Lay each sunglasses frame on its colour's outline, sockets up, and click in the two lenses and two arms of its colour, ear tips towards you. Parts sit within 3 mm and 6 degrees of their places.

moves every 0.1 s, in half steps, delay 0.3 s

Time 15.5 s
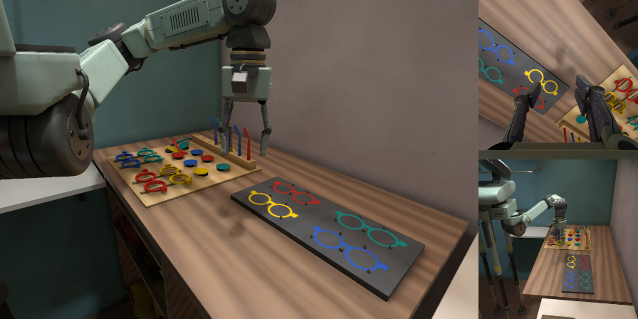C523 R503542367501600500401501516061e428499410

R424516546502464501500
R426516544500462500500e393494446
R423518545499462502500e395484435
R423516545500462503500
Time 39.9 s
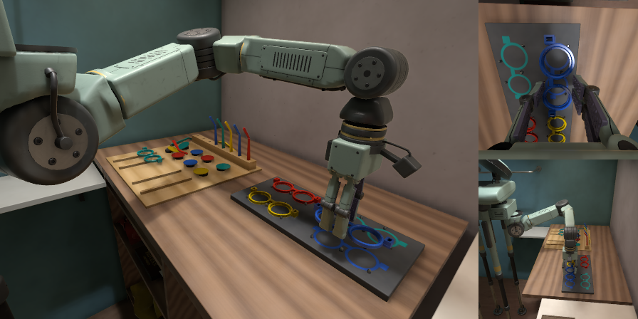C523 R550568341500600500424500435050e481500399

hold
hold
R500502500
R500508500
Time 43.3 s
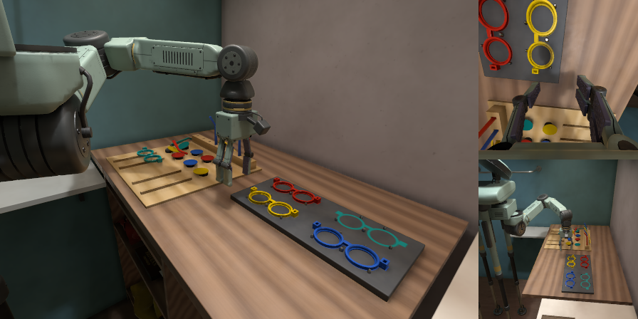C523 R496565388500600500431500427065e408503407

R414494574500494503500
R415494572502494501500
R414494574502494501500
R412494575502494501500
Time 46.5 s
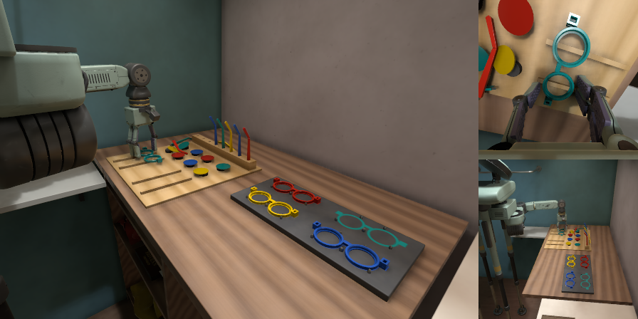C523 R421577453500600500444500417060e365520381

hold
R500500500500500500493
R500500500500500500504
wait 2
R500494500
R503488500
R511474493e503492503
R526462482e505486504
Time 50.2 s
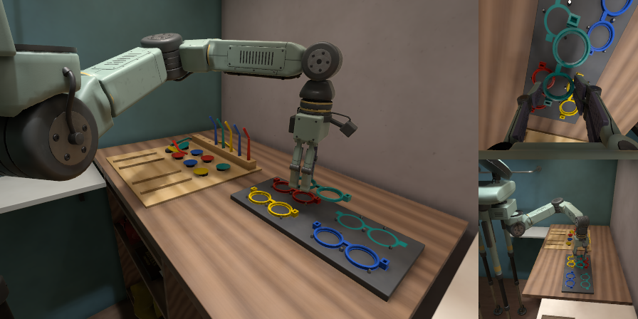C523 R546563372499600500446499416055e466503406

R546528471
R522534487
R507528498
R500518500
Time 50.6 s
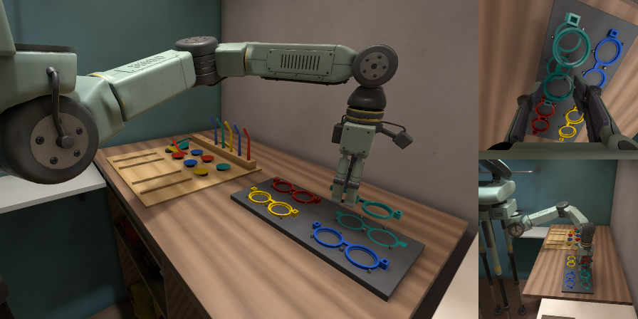C523 R563566361499600500446500416055e482505399

hold
hold
hold
R500502500
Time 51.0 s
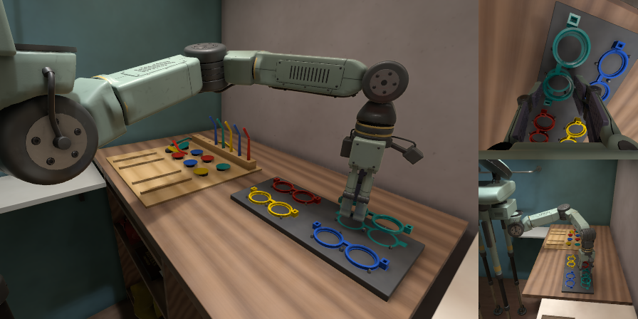C523 R564571361500600500446500416055e483507399

R500508500
R500516500
R500524500500502500500
R500526500
R500520500
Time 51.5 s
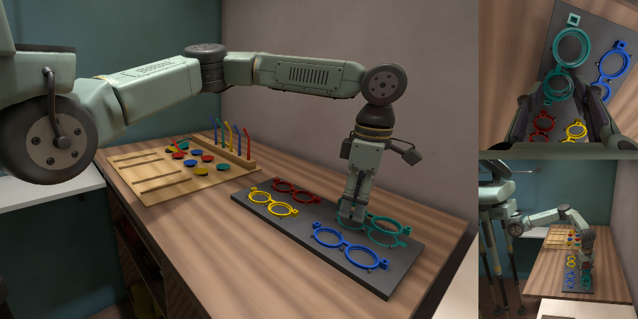C523 R564572361500600500446500416055e483508399

R500514500
R500508500500500500510
R500504500500500500509
hold
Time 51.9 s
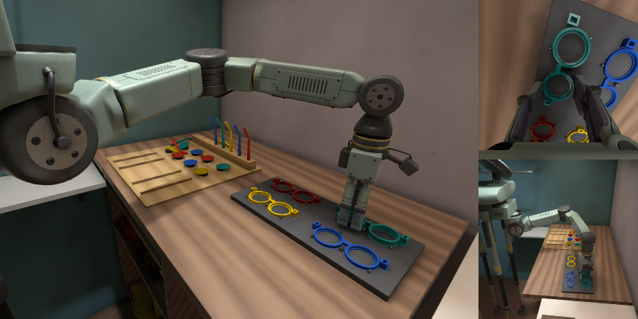C523 R564577361500600500446500416055e483510400

hold
hold
hold
R500496500
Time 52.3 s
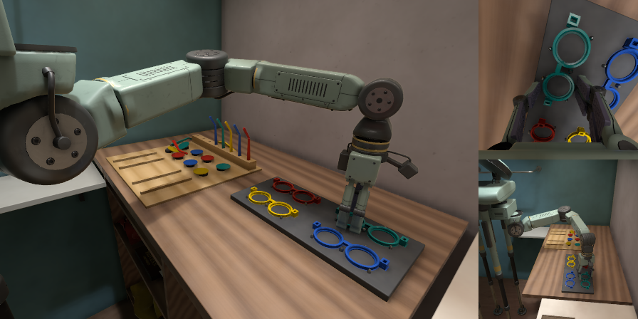C523 R564577361500600500446500416064e483510400

R497488500
R492472504
R481460513500502500491
R457462529500504500500
R431468544499506502500
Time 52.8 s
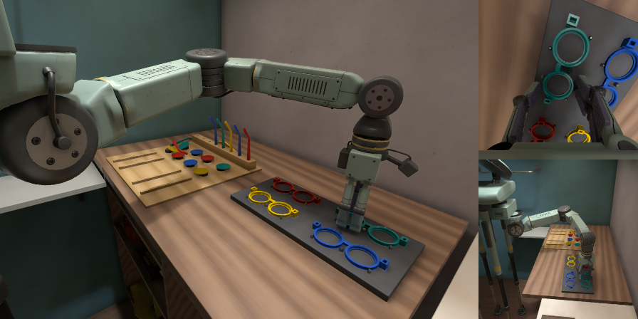C523 R563575361500600500446500416064e482508400

R416478552499508502500
R410486557500508500500
R405492559500508500500
R405494559499508502500
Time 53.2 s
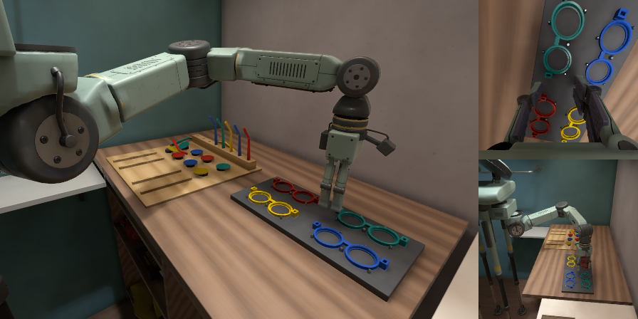C523 R553568368500600500443500418055e473505404

R407494560499510502500
R408492559499510502500
R405492559500508503500
R405492559500508503500
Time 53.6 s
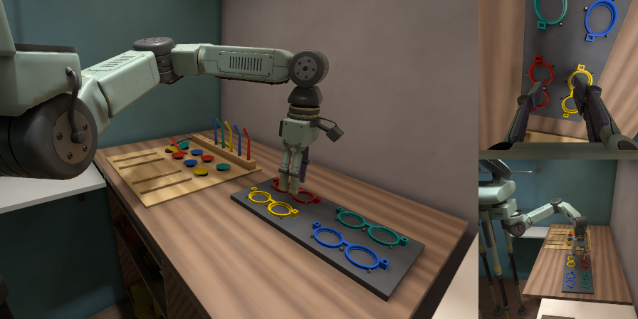C523 R533566380500600500438500422055e451504411

R408492559500508500500
R408494559500508500500
R405494559500508503500
R408492559500508503500
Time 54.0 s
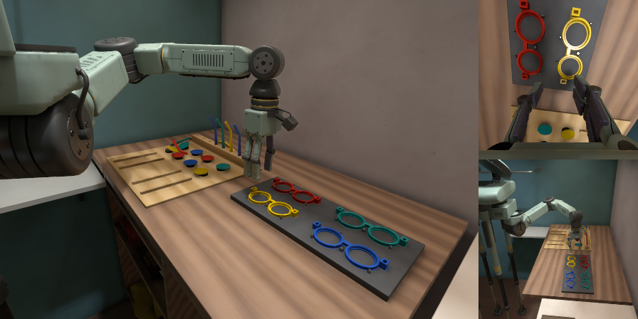C523 R512564394501600500432500427055e423505411

R410494557500508500500e410520470
R410496557500508500500
R416504552499508502500
R423512550500508503500
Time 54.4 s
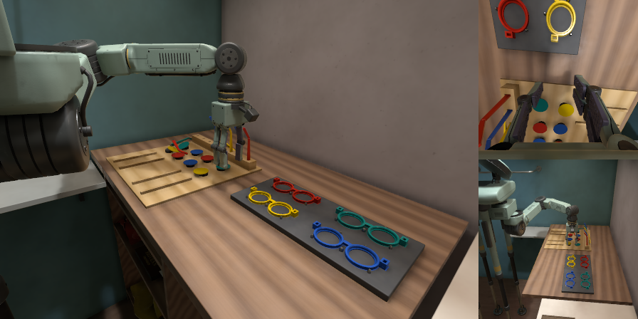C523 R491563407501600500428500431055e401508406

R447524534
R470532519502502501500
R489528507
R499516502
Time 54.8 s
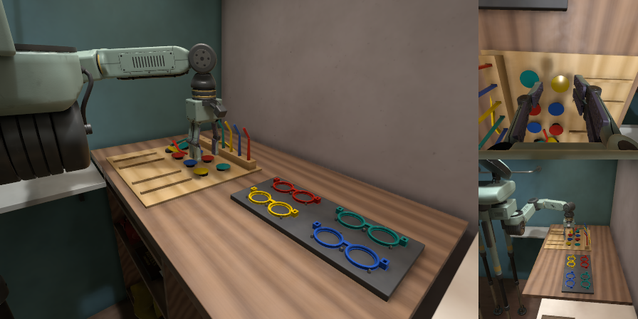C523 R476565417500600499424500435055e388512400

R500506500500500500500
R500502500
hold
hold
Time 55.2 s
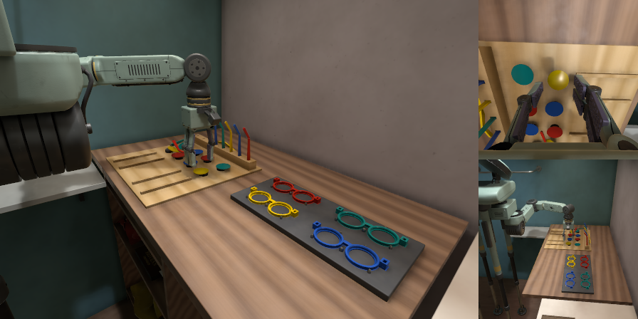C523 R475569418500600500424500435055e386514399

R500504500
R500512500
R498526499
R498536499
R500532500
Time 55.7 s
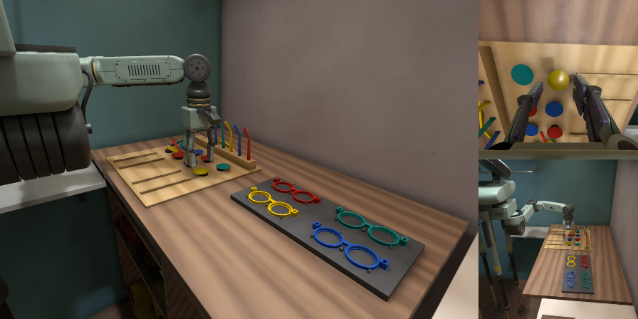C523 R474570418500600500424500435055e386515399

R501520498500500500486
hold
R502502501
hold
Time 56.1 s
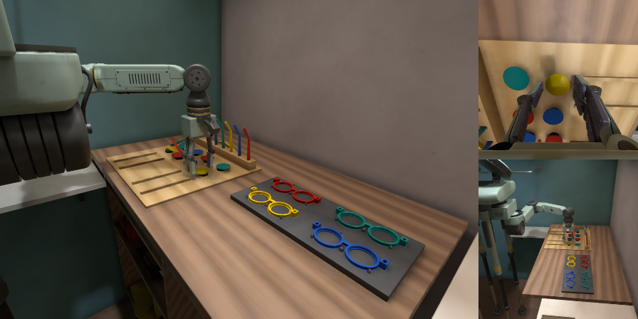C523 R474576418500600500424500435055e386518399

hold
hold
R500500500500500500495
hold
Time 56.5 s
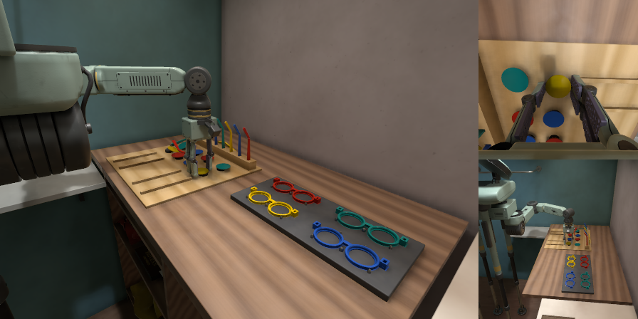C523 R475577418500600500424500435045e386518400

hold
R500494500
R501488498
R509474492
R521462481
R542462463
R564470444
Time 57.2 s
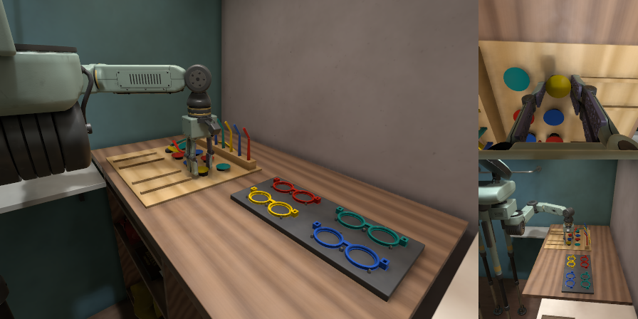C523 R475574417500600500424500435045e387517400

R577480431
R582486425
R581490427
R582490425
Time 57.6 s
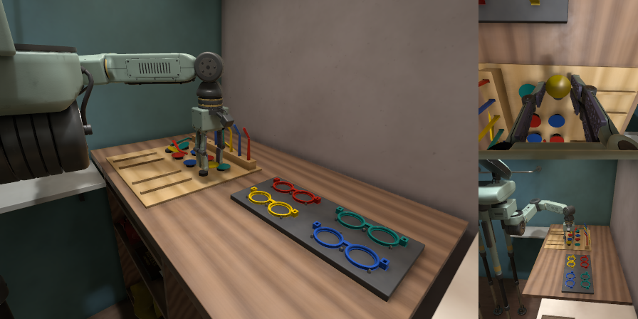C523 R487567406499600500424500435045e398511405

R582490425
R583492424
R583492424
R582496425
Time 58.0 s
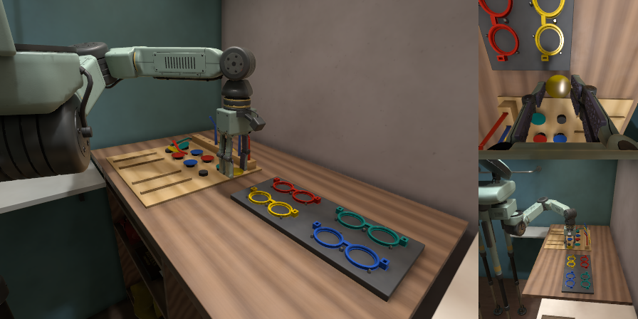C523 R505565390499600500424500435045e417507411

R573506433
R564518444
R540526466
R519532484
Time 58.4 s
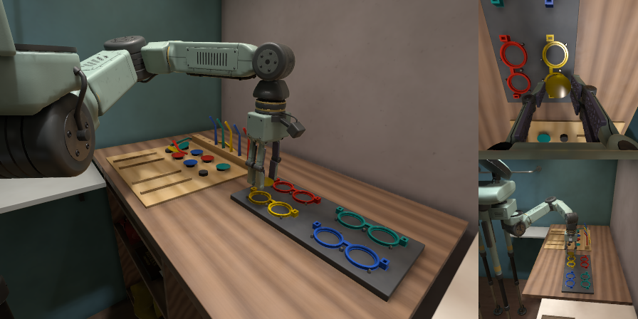C523 R520564376499600500424499435045e434504412

R504526495
R500518500
hold
hold
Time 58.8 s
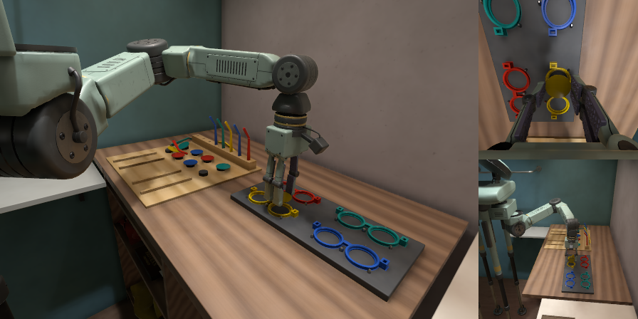C523 R527570369500600500424500435045e447505412

R500500500
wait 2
R500502500
R500506500
R500514500500502500500
R500520500
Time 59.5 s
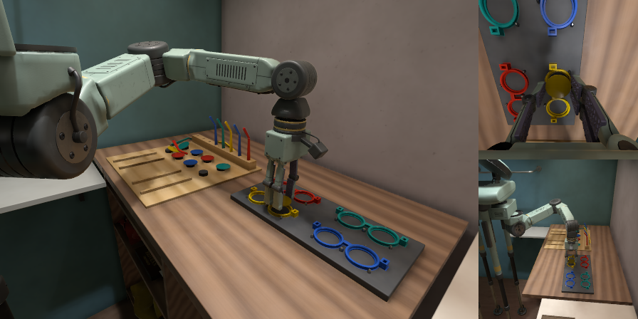C523 R527571369500600500424500435045e447506412

R500518500
R500510500500500500510
R500504500500500500507
hold
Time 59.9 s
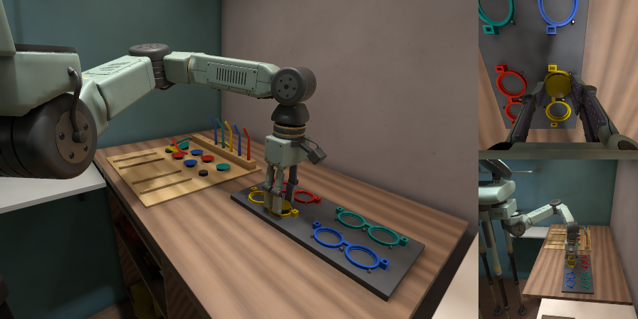C523 R527575369500600500423500436045e448508412

hold
hold
hold
R497500503502500501460
